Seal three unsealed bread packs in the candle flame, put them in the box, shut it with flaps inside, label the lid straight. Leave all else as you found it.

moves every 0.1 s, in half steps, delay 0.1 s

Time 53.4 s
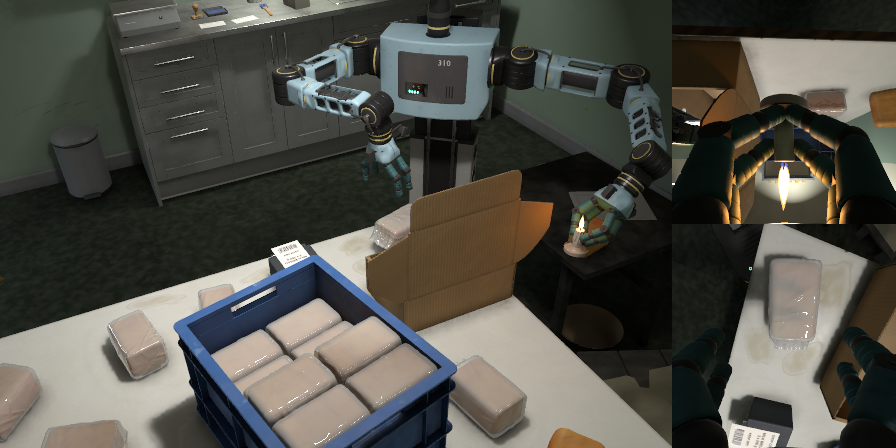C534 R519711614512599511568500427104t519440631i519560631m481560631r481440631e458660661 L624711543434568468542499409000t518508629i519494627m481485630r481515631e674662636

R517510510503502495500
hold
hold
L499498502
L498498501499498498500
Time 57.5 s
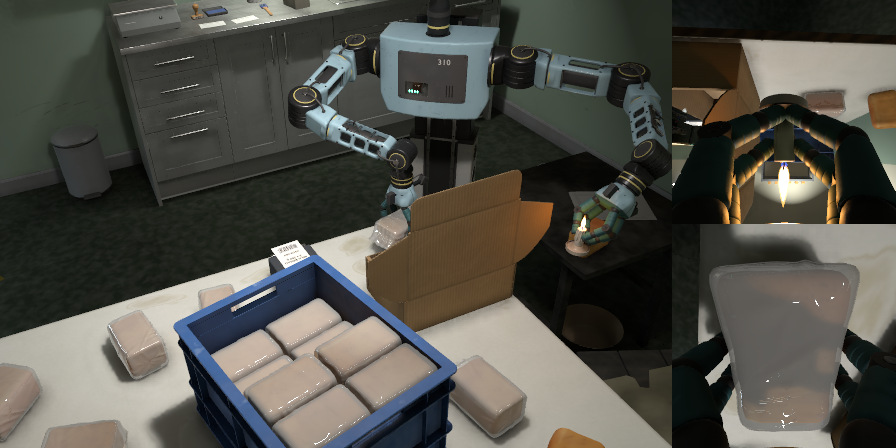C534 R529749617500600500564500424077t519455631i519549631m481549631r481452632e466673656 L625711543434568468543500410000t518508629i519494627m481485630r481515631e674661636

R498414501
R499400502e489454499
R499390502i500494500e491448498
R495382503500498500500e490442501
R475388509502492499500e478444512
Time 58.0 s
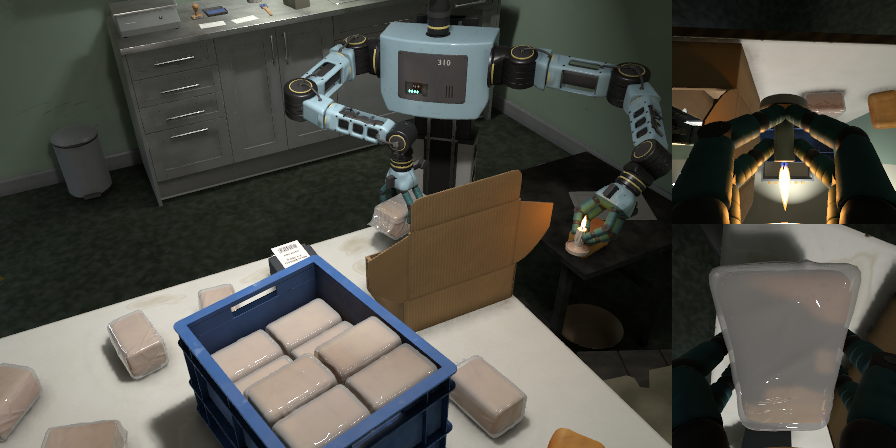C534 R529734617500600500564499423077t519455631i519549631m481549631r481452632e464667656 L625711543434568468543500410000t518508629i519494627m481485630r481515631e674661636

R448402514502482499500t500505500m500494500
R407434523504468499500
R371460530504456499500r500505500
R348482534506448498500
R338490537506444500500m500494500
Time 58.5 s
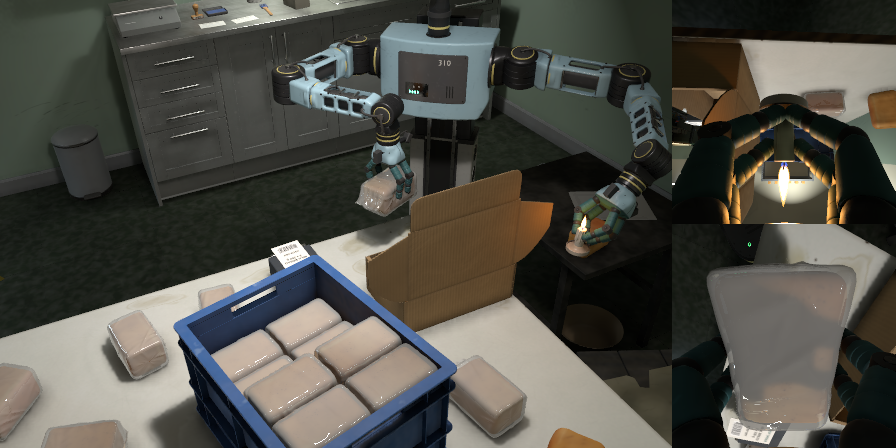C534 R518717619501600500574499433076t519456631i519548631m481548631r481452632e454659664 L625711543434568468543500410000t518508629i519494627m481485630r481515631e674661636

R335494540506442500500t500505500i500494500r500505500e429496614
R337496540506442500500e441496611
R335496540506442500500e453494610 L501498502
R335496540506442500500r500505500
R333496541504442501500t500505500
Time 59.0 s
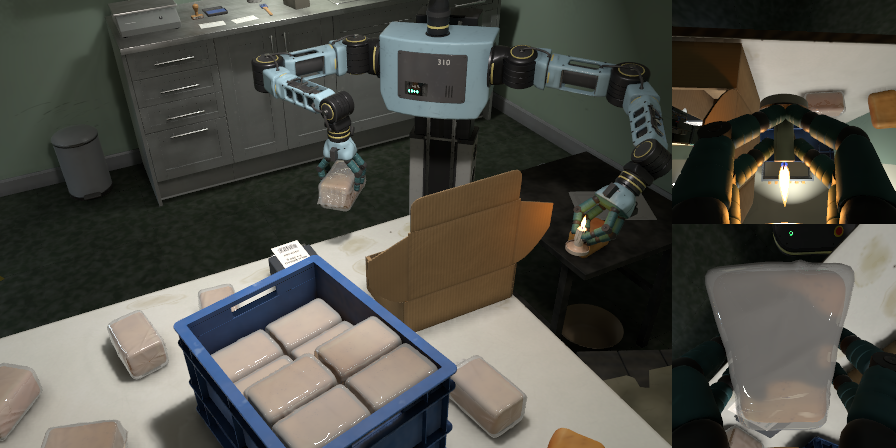C534 R486715626502600504594500466075t519456631i519547631m481548631r481453631e440658686 L625711543434568468543500410000t518508629i519494627m481485630r481515631e674661636

R334496538504442501500m500494500
R333496541504442501500r500505500
R342496538504446501500i500494500
R384496529504460501500t500505500
R432498518r500505500
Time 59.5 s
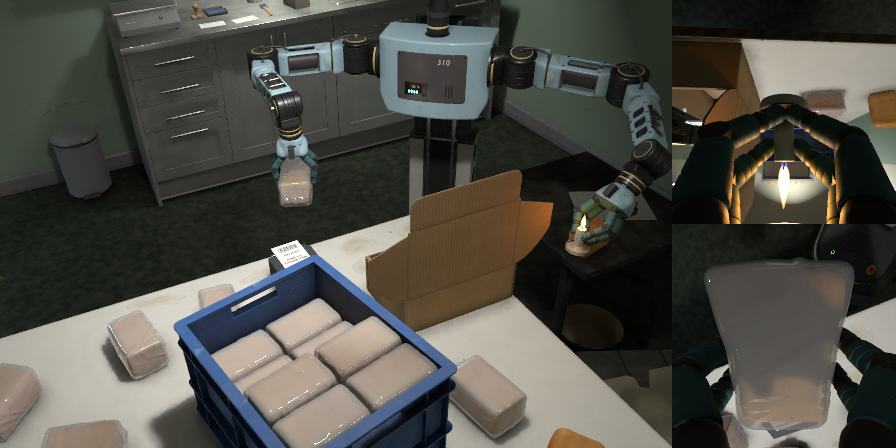C534 R454715633500600507600499504075t519457631i519547631m481547631r481454631e436659703 L625710543434568468543500410000t518508629i519494627m481485630r481515631e674661636

R472498510
Rm500493500
hold
Ri500494500
Rm500494501
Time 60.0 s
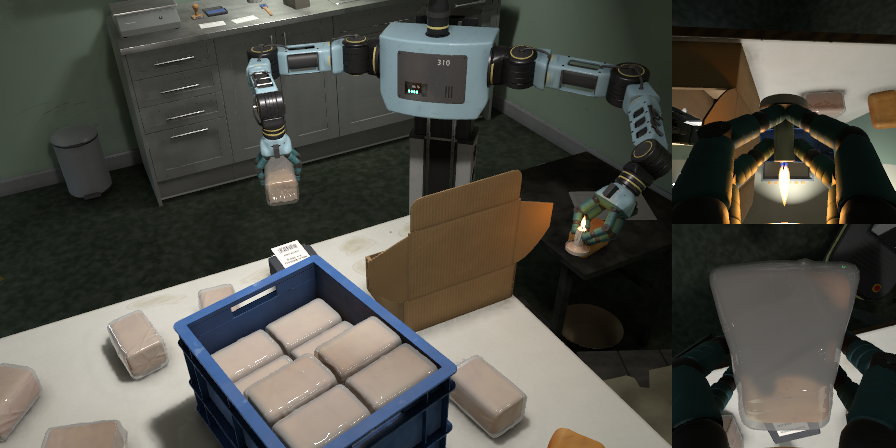C534 R446714635499600508599500514074t519457631i519547631m481547631r481454631e435659706 L625711543434568468543500410000t518508629i519494627m481485630r481515631e674661636

hold
Ri500494501
hold
hold
hold
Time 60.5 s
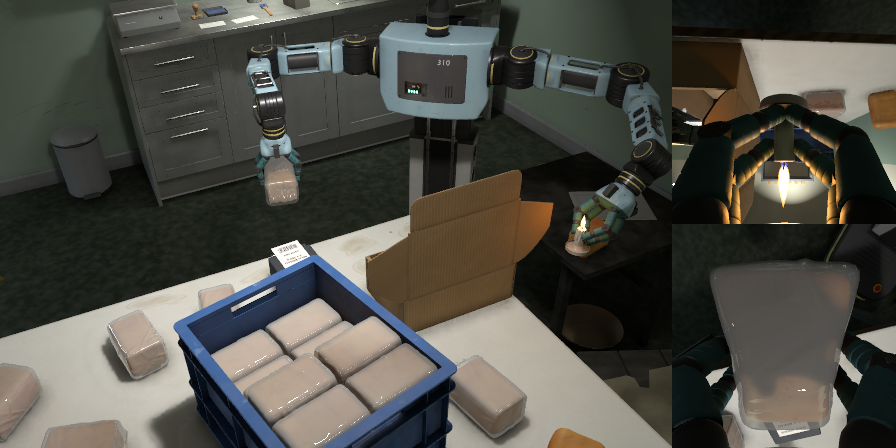C534 R446714635499600508599500514074t519457631i519547631m481547631r481454631e435659706 L625710543434568468543500410000t518508629i519494627m481485630r481515631e674661636

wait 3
B499496506
B497488519
B495478535
B494470549
B493462561
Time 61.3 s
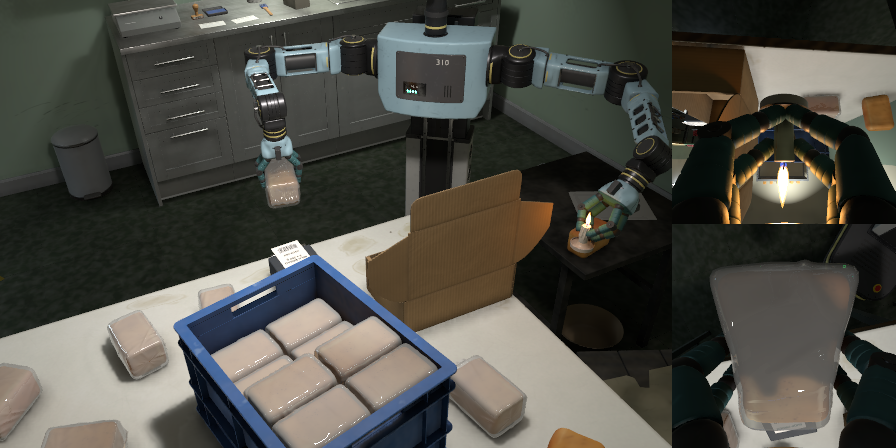C534 R446714631498600509598500519074t519457631i519547631m481547631r481454631e432659702 L630711549436568465547500412000t518508629i519494627m481485630r481515631e674661644

B492457569
B491454574
B491454574
B491455571
B492460564
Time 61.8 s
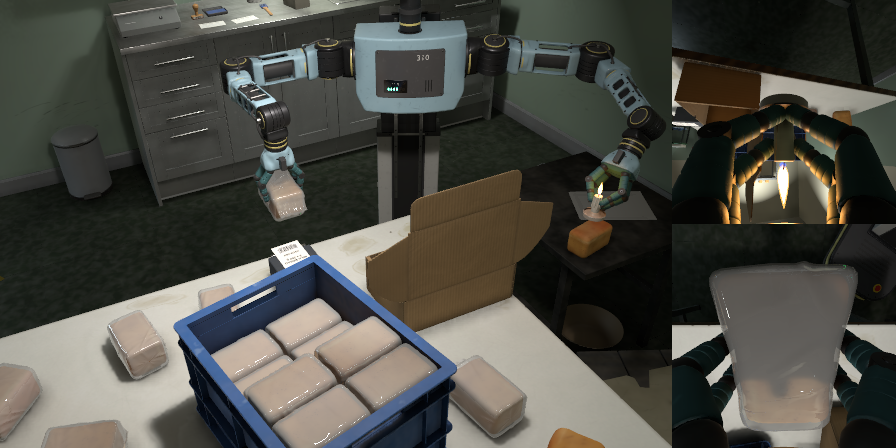C534 R448714615496600508590500543074t519457631i519547631m481547631r481454631e417659680 L646710580446568451567499426000t518508629i519494627m481485630r481515631e666661683

B493466554
B495475541
B497485525
hold
B500498501
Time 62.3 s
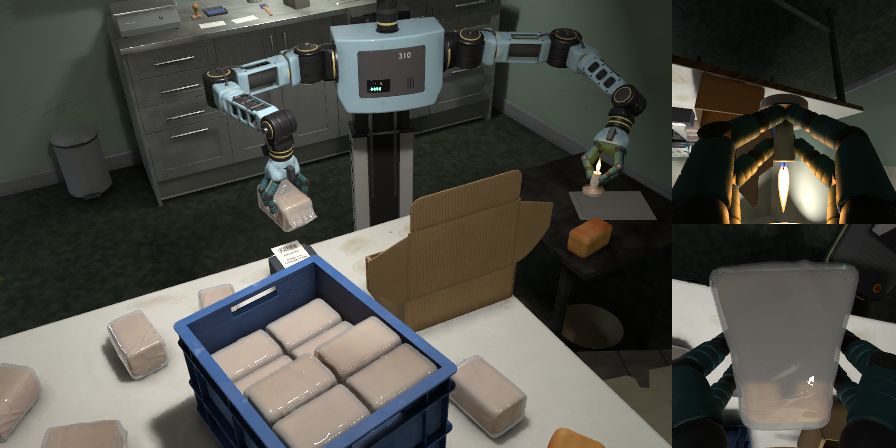C534 R451715604495600507582500558074t519457631i519547631m481547631r481454631e411659663 L653710604456568442579499439000t518508629i519494627m481485630r481515631e655661708

B500498499
B501496499
Rr500505500 B501494498
B502492497
B502491497
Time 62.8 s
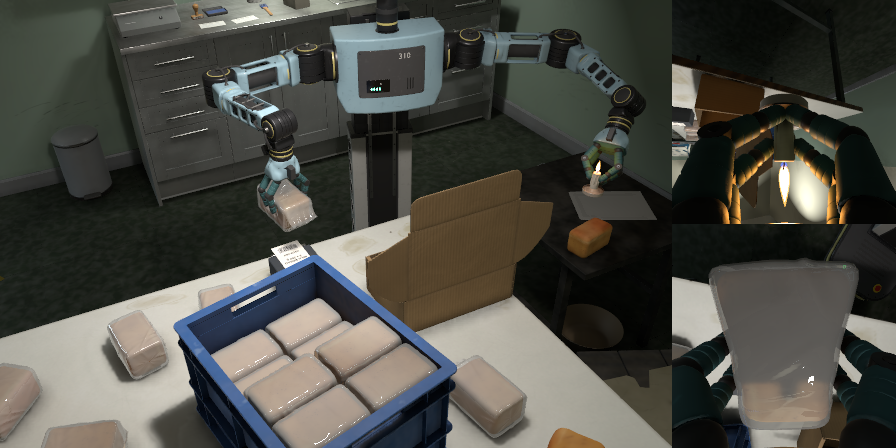C534 R451714604495600507582500558074t519457631i519547631m481547631r481454631e409659662 L652711604456568442579500439000t518508629i519494627m481485630r481515631e653661708

B502491497
B502490497
B502490496
B502490496
B502490497
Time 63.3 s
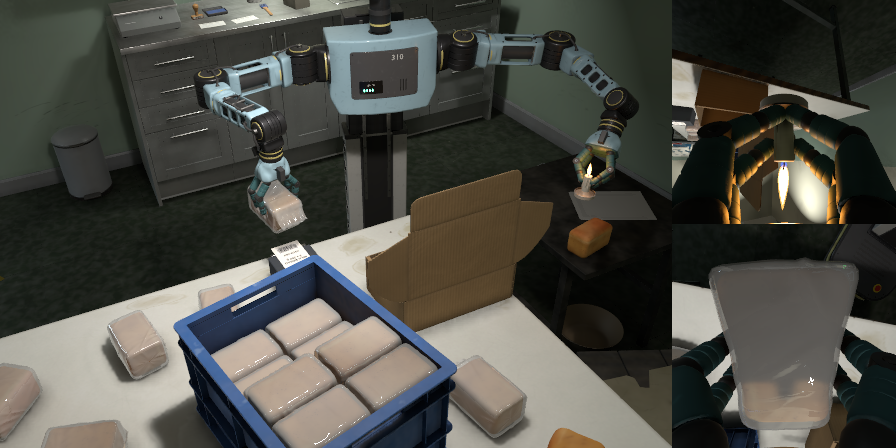C534 R444714603495600507582500557074t519457631i519547631m481547631r481454631e403659662 L646711600455568442578500438000t518508629i519494627m481485630r481515631e648661705

B502490497
B502490497
B502492497
B502493498
B501495498
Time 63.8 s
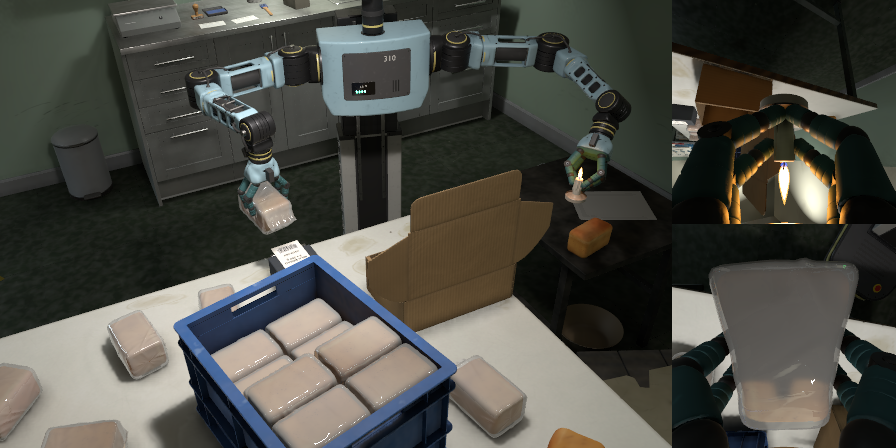C534 R438714602495600507583500556074t519457631i519547631m481547631r481454631e398659662 L639710597454568443578500437000t518508629i519494627m481485630r481515631e643661702

B501496499
hold
hold
B500499500
B500497499
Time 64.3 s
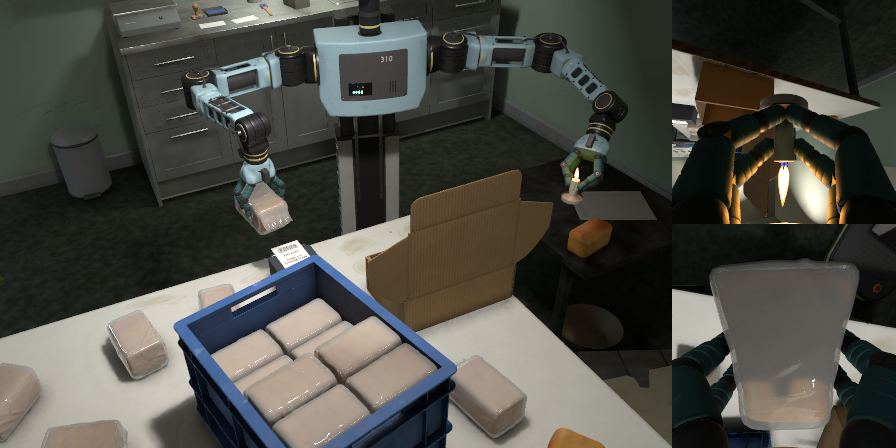C534 R436714602495600507583500555074t519457631i519547631m481547631r481454631e396659662 L637710596454568443578500437000t518508629i519494627m481485630r481515631e642661701

B501495498
B501494498
B501493498
B501492498
B502492497
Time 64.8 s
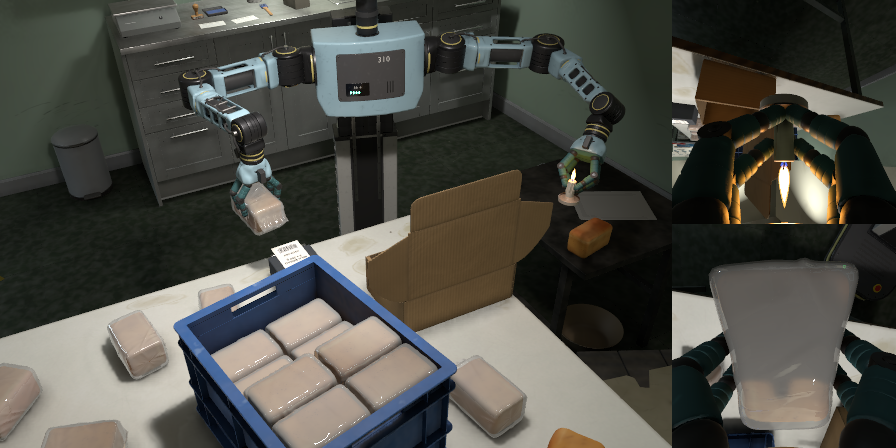C534 R433714602495600507583500555074t519457631i519547631m481547631r481454631e393659662 L634711595454568443577500436000t518508629i519494627m481485630r481515631e639661700

B502491497
B502490497
B502489497
B503489496
B503489496
